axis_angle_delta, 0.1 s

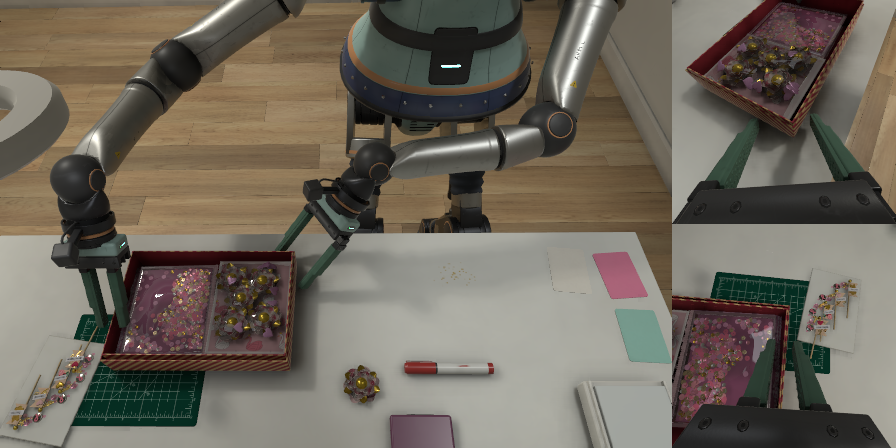R 553 -555 55, 55 0 -84, 0 -100 0, 23. L 443 -279 27, 41 -60 -68, -83 -56 0, 70. Camera 835 -185 731, -56 -2 -83, -1 100 -2

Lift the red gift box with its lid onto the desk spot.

right position: 0.0 0.2 0.0; rotation: -0.58 -0.69 -0.44 0.1; gripper: 0.0
left position: 0.2 -0.1 0.0; rotation: -0.66 -0.74 0.14 0.2; gripper: 6.2
